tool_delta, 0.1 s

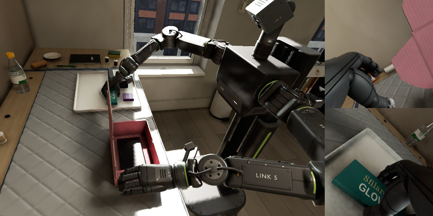R -202 617 880, 0 100 0, -98 0 -20, 53, tips 13 5 104, 18 71 105, 3 71 105, -11 71 102, -22 67 94. L -16 456 277, -55 82 14, 82 51 24, 53, tips 12 -6 105, 18 -72 105, 3 -72 105, -10 -73 102, -23 -74 92. Base. Camera 644, 8 60 79, 99 -13 0

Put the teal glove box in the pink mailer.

R509496464500500499483t501514500i500493500m500497500r500499500l499501498 L500500500t500500500i500500500m500500500r500500500 B500500500
